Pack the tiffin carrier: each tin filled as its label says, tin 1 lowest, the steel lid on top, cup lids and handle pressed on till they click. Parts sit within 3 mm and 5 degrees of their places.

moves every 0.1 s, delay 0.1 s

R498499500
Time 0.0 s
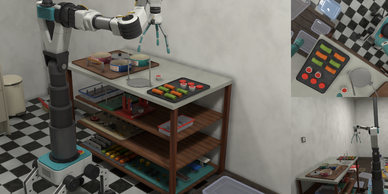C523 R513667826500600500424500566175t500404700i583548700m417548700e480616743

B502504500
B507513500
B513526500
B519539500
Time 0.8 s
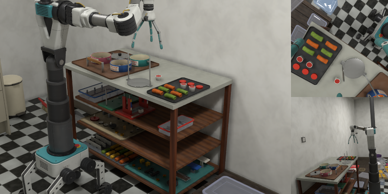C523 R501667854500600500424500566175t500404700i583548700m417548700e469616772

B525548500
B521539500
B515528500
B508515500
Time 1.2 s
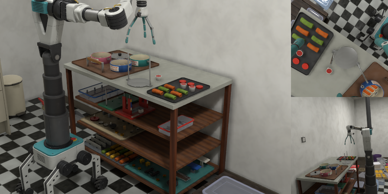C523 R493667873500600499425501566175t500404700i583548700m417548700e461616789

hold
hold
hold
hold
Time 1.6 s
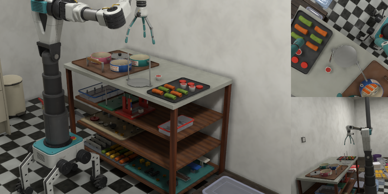C523 R495668872500600500425500566175t500404700i583548700m417548700e461616789

hold
hold
hold
hold
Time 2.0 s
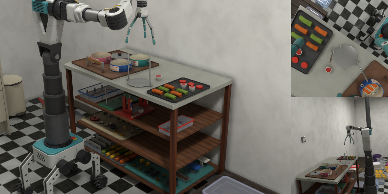C523 R494667873500600500425500566175t500404700i583548700m417548700e461616790

hold
hold
R495503507500505500500t500503500i498499500m502499500
R490507515500511500500t500504501i494497502m506497502
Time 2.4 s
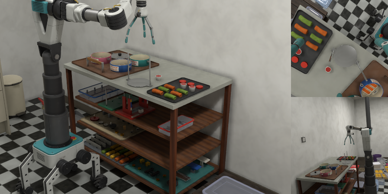C523 R494668873500600500425500566175t500404700i583548700m417548700e461616790

R484513525500521500500t500520505i475485507m525486507
R481518530500530500500t500502500i498499500m502499500
R480521533500536500500t500514502i483490503m517490503
R479523534500539500500t500491497i512507495m488507495
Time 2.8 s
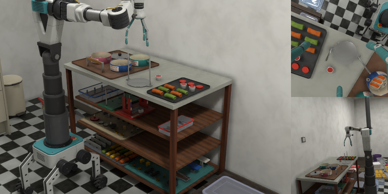C523 R488673882500600500449500586153t500415702i571541703m429541703e466616795

R481525532500539500500t500494498
R481527530501536500500
R486526522501529499500
R489522515501521499500
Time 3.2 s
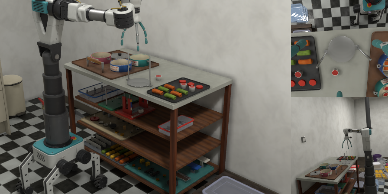C523 R483683893500600500489500599169t500409700i578545700m421546700e471618802

R493514507500512500500
R496506503
hold
hold
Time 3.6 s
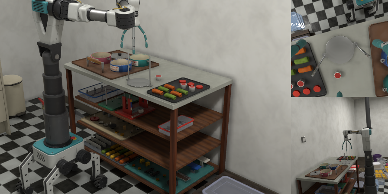C523 R481687894500600500499500600169t500409700i579545700m421546700e472619804

hold
hold
hold
R498498500
R497497500
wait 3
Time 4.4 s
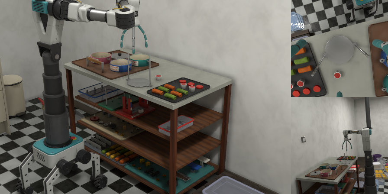C523 R481686894500600500499500600169t500409700i579545700m421546700e472619804

R495501510500502500500
R491505521500504500500
R485510539500509500500
R481515553500513500500e524512546
R477519564500518500500e526514560
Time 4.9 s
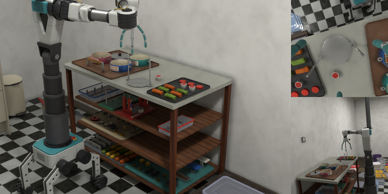C523 R478688903500600500506500600169t500409700i579545700m421546700e478622814

R475521570500521499500e525514567
R474522571501524499500e520517569
R473524571501525499500
R474524570501526500500
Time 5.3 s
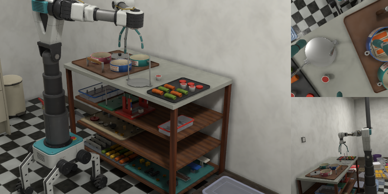C523 R470696926500600499530500595169t500409700i579545700m421546700e485628840

R474526569501526500500
R475529568501525500500
R475532567501524499500
R477535562501521499500
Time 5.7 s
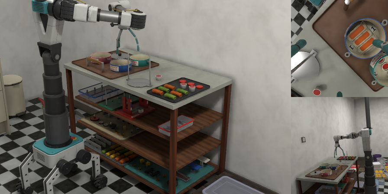C523 R462706950500600499557501582169t500409700i579545700m421546700e485636865

R480536555501518499500
R485534539501513500500
R490527523501509500500
R495516510
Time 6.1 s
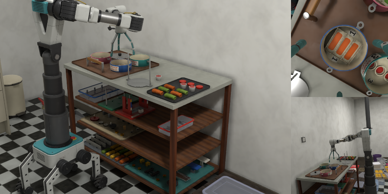C523 R456718967500600499573501568169t500409700i579545700m421546700e480644880

R498507503
Re501497497
hold
hold
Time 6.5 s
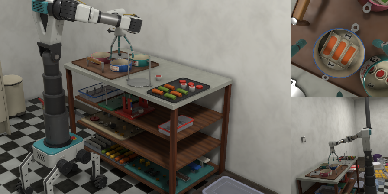C523 R455721969500600500575500566169t500409700i579545700m421546700e480644881

hold
R498509500
R498520500
R498534499
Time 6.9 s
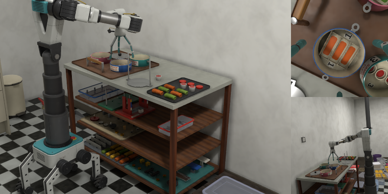C523 R455723969500600500575500567169t500409700i579545700m421546700e480645881

R499539500
R498537499
R498529500
R498517500
